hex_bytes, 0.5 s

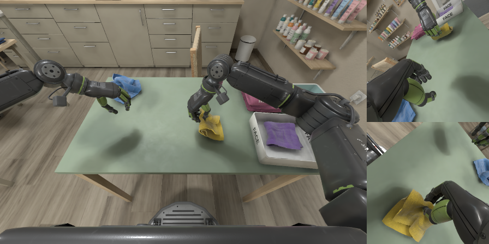R 81 447 368, 35 94 2, -94 35 -4, 4, tips 16 42 121, 21 61 125, 4 60 124, -13 57 122, -28 59 110. L -248 407 382, 13 99 5, -92 14 -36, 31, tips 15 -24 124, 21 -70 125, 4 -70 125, -12 -71 122, -27 -72 109. Base. Head 0 52. Camera 523, 0 79 62, 100 0 0

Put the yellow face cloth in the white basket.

86353B5C9815832853FFF7FC80F8048008008008008008008007F67F47FF7F4800800800800800800800AD3800800800800800800800800800800800800800800800800800800800800
